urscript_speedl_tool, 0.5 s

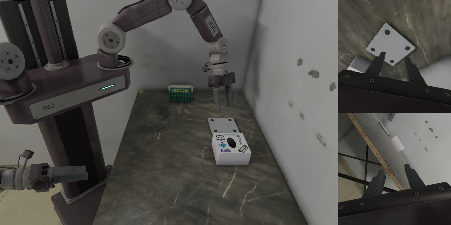R -286 579 514, 97 9 21, 16 -92 -36, 50. L 246 522 848, 17 94 -30, 88 0 48, 48. Camera 611, 0 55 84, 100 0 0

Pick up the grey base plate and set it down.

speedl(in_tool([0.011, -0.036, -0.002, -0.10, 0.04, -0.45]), a=5) # right
rq_move(165) # right
speedl(in_tool([-0.015, -0.025, 0.109, 0.00, 0.00, 0.00]), a=5) # left
rq_move(144) # left
